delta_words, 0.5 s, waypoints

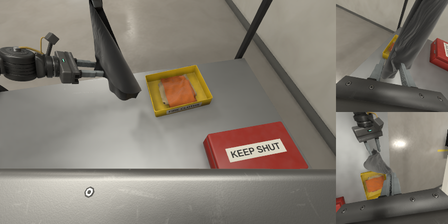R -175 192 420, -22 88 42, -35 -47 81, 2. L -259 416 410, 73 53 44, 52 0 -86, 41. Base. Head 0 61. Camera 672, 0 87 48, 100 0 0

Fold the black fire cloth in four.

R right 0 close 2 L right 0 close 17 B500500500
